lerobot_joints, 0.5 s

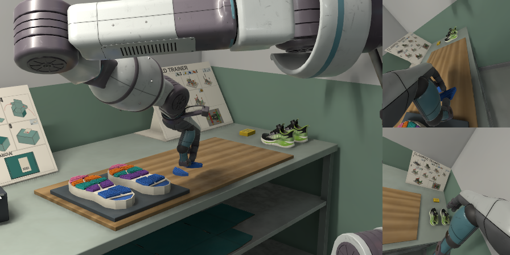R joints 72 48 -49 120 -130 96 -125, 650 -183 334, 0 0 -100, 100 0 0, 119, tips 21 -14 152, 30 130 154, 6 130 155. L joints 86 79 -106 129 47 -35 34, 483 285 76, 0 0 -100, -84 55 0, 11, tips 24 -35 133, 26 -79 135, 9 -55 79. Torso joints 556. Base. Camera -872 719 539, 92 -30 -24, -31 -95 0
{"right_j1.pos": 71.6, "right_j2.pos": 48.0, "right_j3.pos": -49.0, "right_j4.pos": 120.1, "right_j5.pos": -130.2, "right_j6.pos": 95.8, "right_j7.pos": -125.4, "right_grip.pos": 100, "right_thumb_x.pos": 21.3, "right_thumb_y.pos": -13.6, "right_thumb_z.pos": 151.9, "right_index_x.pos": 30.0, "right_index_y.pos": 129.6, "right_index_z.pos": 153.6, "right_middle_x.pos": 5.7, "right_middle_y.pos": 130.3, "right_middle_z.pos": 154.5, "left_j1.pos": 85.9, "left_j2.pos": 79.3, "left_j3.pos": -106.2, "left_j4.pos": 128.5, "left_j5.pos": 47.2, "left_j6.pos": -35.4, "left_j7.pos": 34.2, "left_grip.pos": 9, "left_thumb_x.pos": 24.1, "left_thumb_y.pos": -35.2, "left_thumb_z.pos": 133.3, "left_index_x.pos": 26.1, "left_index_y.pos": -78.8, "left_index_z.pos": 135.3, "left_middle_x.pos": 8.9, "left_middle_y.pos": -54.8, "left_middle_z.pos": 79.0, "t1.pos": 556.3, "forward.pos": 0.0, "left.pos": 0.0, "turn_left.pos": 0.0}

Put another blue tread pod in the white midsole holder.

{"right_j1.pos": 72.4, "right_j2.pos": 47.9, "right_j3.pos": -48.7, "right_j4.pos": 120.5, "right_j5.pos": -130.1, "right_j6.pos": 96.4, "right_j7.pos": -125.4, "right_grip.pos": 100, "right_thumb_x.pos": 21.2, "right_thumb_y.pos": -13.5, "right_thumb_z.pos": 151.9, "right_index_x.pos": 30.0, "right_index_y.pos": 129.5, "right_index_z.pos": 153.6, "right_middle_x.pos": 5.7, "right_middle_y.pos": 130.2, "right_middle_z.pos": 154.5, "left_j1.pos": 81.8, "left_j2.pos": 95.9, "left_j3.pos": -107.1, "left_j4.pos": 136.2, "left_j5.pos": 26.0, "left_j6.pos": -43.9, "left_j7.pos": 68.6, "left_grip.pos": 0, "left_thumb_x.pos": 24.5, "left_thumb_y.pos": -41.2, "left_thumb_z.pos": 131.0, "left_index_x.pos": 26.7, "left_index_y.pos": -73.0, "left_index_z.pos": 133.1, "left_middle_x.pos": 8.9, "left_middle_y.pos": -55.0, "left_middle_z.pos": 78.6, "t1.pos": 553.1, "forward.pos": 0.1, "left.pos": -0.1, "turn_left.pos": 0.0}
